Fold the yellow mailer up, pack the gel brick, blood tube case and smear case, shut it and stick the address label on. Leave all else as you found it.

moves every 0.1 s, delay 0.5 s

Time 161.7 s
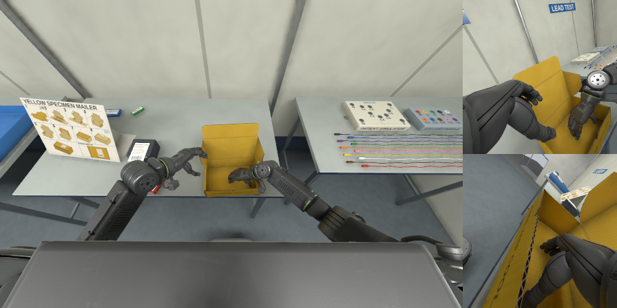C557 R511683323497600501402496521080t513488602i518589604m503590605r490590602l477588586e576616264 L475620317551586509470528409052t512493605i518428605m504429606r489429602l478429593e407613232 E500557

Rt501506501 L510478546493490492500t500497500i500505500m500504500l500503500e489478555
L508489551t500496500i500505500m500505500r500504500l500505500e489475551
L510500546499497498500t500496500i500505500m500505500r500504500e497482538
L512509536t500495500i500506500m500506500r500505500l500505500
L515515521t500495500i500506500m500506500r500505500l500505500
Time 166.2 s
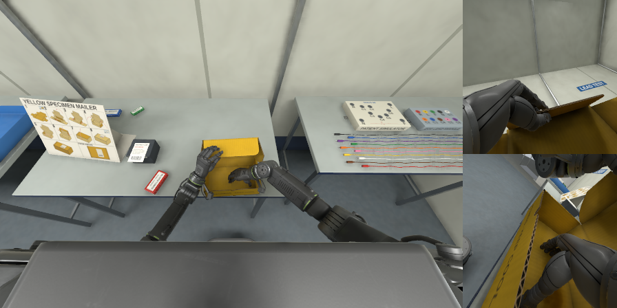C557 R511682323497600501402496521080t513488602i518589604m504590605r490590602l477588586e576616264 L489629332564506576500600492007t516472604i520454607m501450606r487448605l475449593e434624236 E500557

Rm500490503 Lm500498500r499502502l499499500
Rt501506501 Li501505502
Ll499498499
Rt500506501 Li500501500
Rm499490502
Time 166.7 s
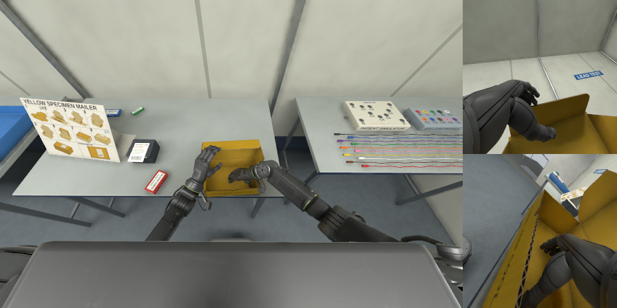C557 R511682323497600501402497521080t513488602i518589604m504590605r490590602l477588586e576616264 L490622323565524572502594467062t513496604i517417601m503425605r491421600l477423591e429621221 E500557

hold
hold
Rm499490501 Ll499497499
hold
Ll499497499
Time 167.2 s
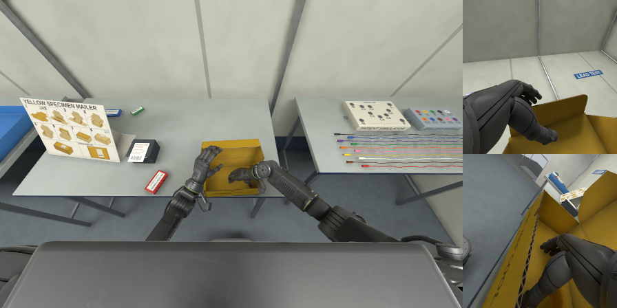C557 R511682323496600501402496521080t513488602i518589604m504590606r490590602l477588586e576616264 L490622323565525572502594466062t513498604i518423605m503423605r490423602l477424591e428621220 E500557

Ll500499500
Rm500490502
hold
Rt500507502
Rm500489502
hold
Rt500508502
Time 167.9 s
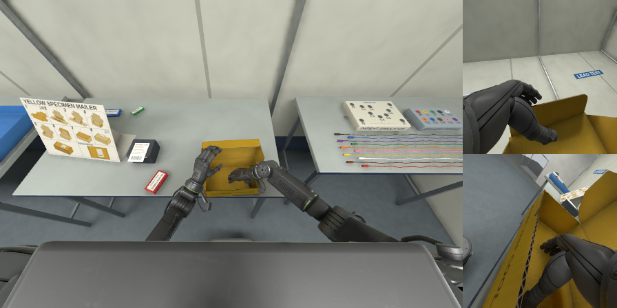C557 R511682323497600501402496520080t513488602i518589604m503590605r490590602l477588586e576616264 L490622323565525572502594466062t513498604i518424605m503423605r490423602l477421590e429621220 E500557

hold
hold
hold
hold
hold
hold
hold
Rt500507501
Rm500490502
hold
hold
Rt499507501
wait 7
Rt499508502m499489502
hold
hold
hold
hold
Rt499509502
Rm500489503
hold
hold
Rm500489502
Rt500508502
hold
hold
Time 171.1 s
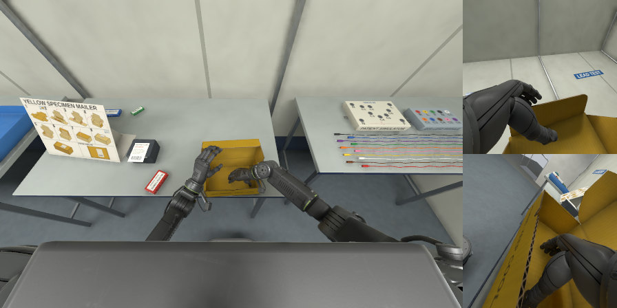C557 R511682323496600501402496521080t512488602i518589604m503590605r490590602l477588586e576616264 L490622323565525572502594466062t513498604i518424605m503423605r490423602l477421590e429621220 E500557

hold
hold
Rm500490501
Rt500508501
hold
Rt499507501
hold
Rt499507502
Rt499508502
hold
Rt499508502
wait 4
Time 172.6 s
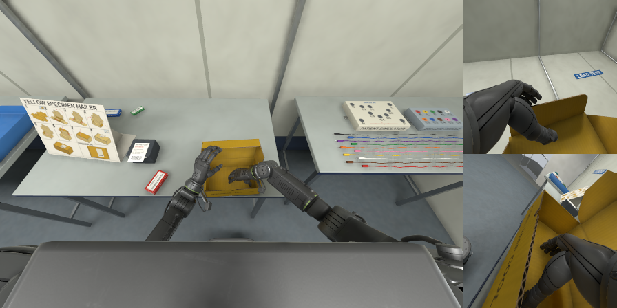C557 R511682323496600501402496521080t513487602i518589604m503589605r490590602l477588586e576616264 L490622323565525572502594466062t513498604i518424605m503423605r490423602l477421590e429621220 E500557

Rt499507501
Rm500490502
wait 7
Rt499507502m500489503
hold
hold
Rt499507501
hold
hold
Rt499507501
Rt499508502m501490501
hold
hold
Rt499508502
